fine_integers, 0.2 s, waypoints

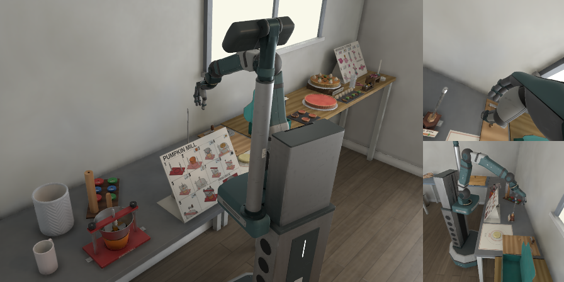R 591 -1 286, -1 3 -100, 100 -8 -1, 34, tips 15 23 125, 23 71 125, 6 72 126. Base. Camera -878 866 1039, 74 -47 -48, -53 -85 2
59139,-83,28619,-22842,-21174,-275,3351,1545,2291,12471,2347,7119,12523,617,7164,12559,0,0,0

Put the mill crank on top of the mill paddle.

62472,-3724,25417,-23481,-20668,-285,3390,1557,2259,12476,2333,7156,12570,614,7158,12562,-8,0,1
